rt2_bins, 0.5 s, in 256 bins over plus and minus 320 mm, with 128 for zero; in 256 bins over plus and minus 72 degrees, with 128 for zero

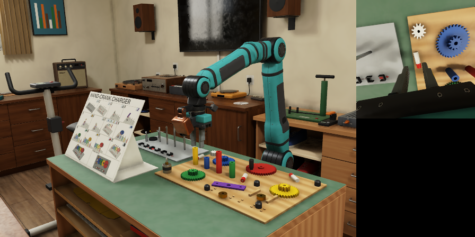R 683 89 70, 0 -1 -100, -17 99 -1, 30. Camera 1467 1043 446, -58 -79 -22, -80 60 -4

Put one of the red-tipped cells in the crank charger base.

0 128 128 126 128 128 128 186
